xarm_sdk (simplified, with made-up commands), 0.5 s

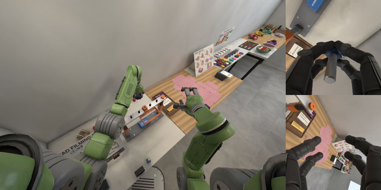R 458 -197 1250, 87 -1 -50, 50 2 87, 45, tips 18 -31 147, 18 31 147, -18 31 147, -18 -30 147. L 599 75 1052, 11 -4 -99, 16 99 -3, 0, tips 19 8 145, 18 -4 146, -18 -9 145, -18 6 145. Base. Camera 109 5 1666, 63 4 -77, 7 -100 0
right.set_servo_cartesian([457.7, -196.9, 1249.8, 120.0, 1.3, 90.3])
right.set_gripper_position(306)
right.move_thumb(18.5, -30.6, 146.7)
right.move_index(18.4, 30.7, 146.9)
right.move_middle(-18.4, 30.6, 147.0)
right.move_ring(-18.4, -30.2, 146.6)
left.set_servo_cartesian([599.3, 74.8, 1052.2, -178.5, 6.8, 171.2])
left.set_gripper_position(0)
left.move_thumb(19.4, 8.4, 145.3)
left.move_index(18.4, -4.0, 146.3)
left.move_middle(-18.4, -9.3, 145.2)
left.move_ring(-18.4, 5.8, 145.1)
base.move(0.0, 0.0, 0.0)

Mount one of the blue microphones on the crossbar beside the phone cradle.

right.set_servo_cartesian([458.0, -197.1, 1249.7, 120.1, 1.3, 90.3])
right.set_gripper_position(307)
right.move_thumb(18.5, -30.1, 146.7)
right.move_index(18.4, 30.8, 146.9)
right.move_middle(-18.4, 31.0, 146.9)
right.move_ring(-18.4, -30.3, 146.5)
left.set_servo_cartesian([579.4, -3.7, 1133.8, -176.9, 4.9, 155.8])
left.set_gripper_position(4)
left.move_thumb(17.3, -8.1, 136.8)
left.move_index(19.4, 24.0, 127.3)
left.move_middle(-17.4, 14.6, 132.3)
left.move_ring(-17.4, -16.1, 133.2)
